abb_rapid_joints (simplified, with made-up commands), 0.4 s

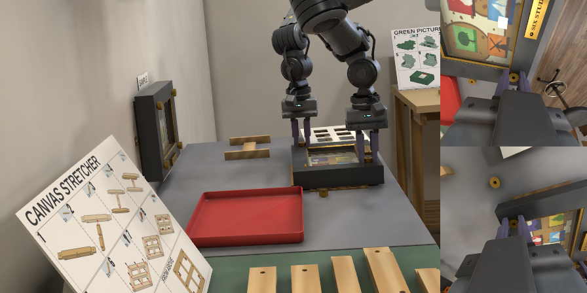R joints 87 42 -125 106 -54 -12 -115, 403 -244 948, 0 0 -100, -100 9 0, 21. L joints 73 1 -115 107 -71 -23 107, 251 -23 948, 0 0 -100, -100 -1 0, 21. Torso joints 593. Base. Camera 433 1526 1349, 11 -97 -22, -99 -9 -10
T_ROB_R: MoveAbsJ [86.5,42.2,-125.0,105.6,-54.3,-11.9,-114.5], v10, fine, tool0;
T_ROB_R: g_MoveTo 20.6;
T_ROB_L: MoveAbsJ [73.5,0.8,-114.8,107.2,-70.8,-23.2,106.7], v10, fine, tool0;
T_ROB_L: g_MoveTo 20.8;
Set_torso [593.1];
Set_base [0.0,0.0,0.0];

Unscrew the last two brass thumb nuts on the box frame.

T_ROB_R: MoveAbsJ [88.7,41.3,-128.0,106.1,-52.4,-10.9,-142.9], v30, fine, tool0;
T_ROB_R: g_MoveTo 35.6;
T_ROB_L: MoveAbsJ [73.8,0.7,-114.8,107.2,-70.9,-22.7,136.2], v10, fine, tool0;
T_ROB_L: g_MoveTo 35.8;
Set_base [0.0,-0.2,0.0];
